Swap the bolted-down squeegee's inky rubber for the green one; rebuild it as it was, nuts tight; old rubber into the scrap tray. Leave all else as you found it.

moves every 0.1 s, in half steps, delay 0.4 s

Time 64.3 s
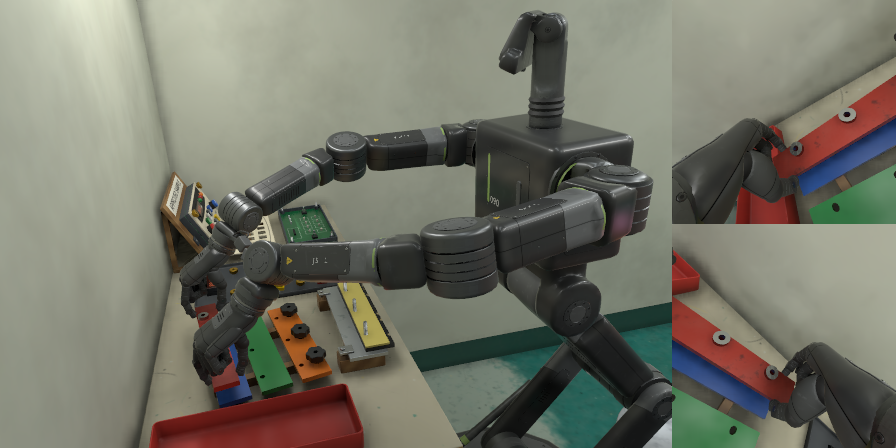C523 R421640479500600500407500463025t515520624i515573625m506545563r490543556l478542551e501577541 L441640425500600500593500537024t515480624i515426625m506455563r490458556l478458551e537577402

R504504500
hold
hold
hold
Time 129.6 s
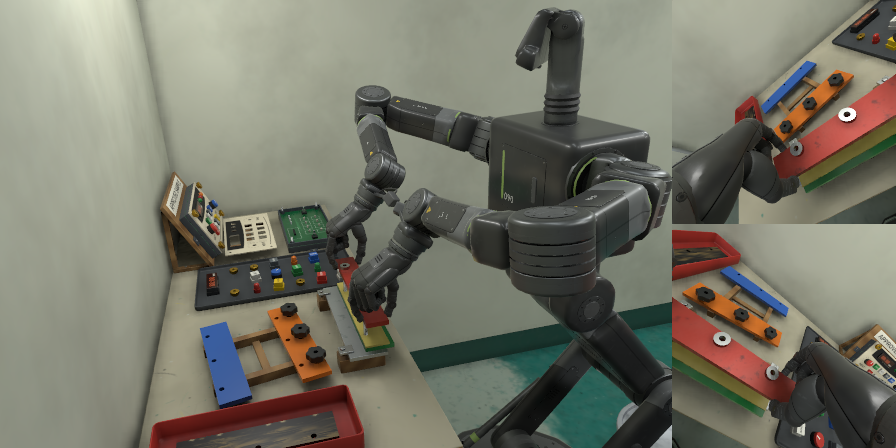C523 R497631510500600500402500478025t515520624i515573625m506545563r490542556l478541551e520557591 L509631453500600500598500521025t515481624i515427626m506455562r490458556l478459551e560568385

R500522500 L500522500
R500514500 L500514500
R502510501 L500510500
R504510500 L503510499
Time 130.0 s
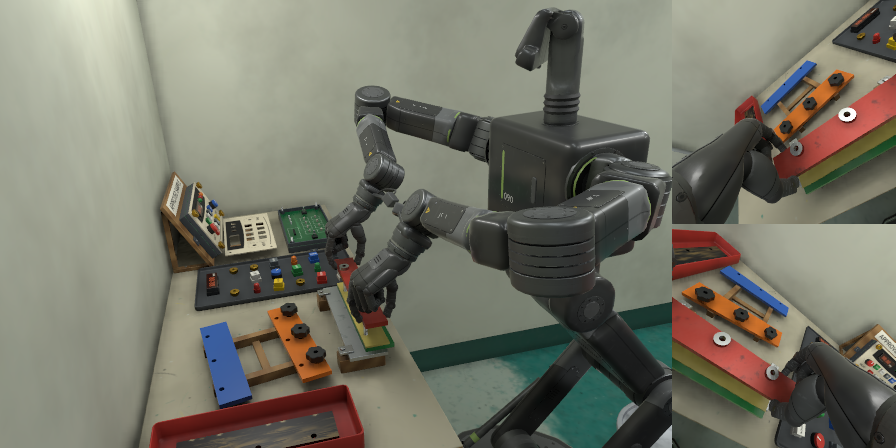C523 R496632510500600500402500478025t515520624i515573625m506545563r490542556l478541551e520558591 L508631453500600500598500521025t515481624i515427626m506455562r490458556l478459551e559568385

R503506499
hold
L502498501
hold
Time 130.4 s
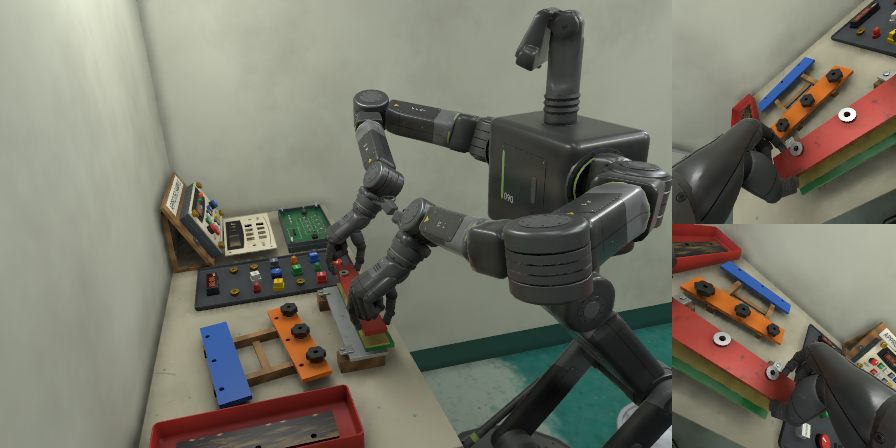C523 R496636510500600500402500478025t515520624i515573625m506545563r490542556l478541551e519560590 L507635453500600500598500521025t515481624i515427626m506455562r490458556l478459551e559571385

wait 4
L501498498
hold
hold
hold
R503498499 L503498499
R503502499 L504502500
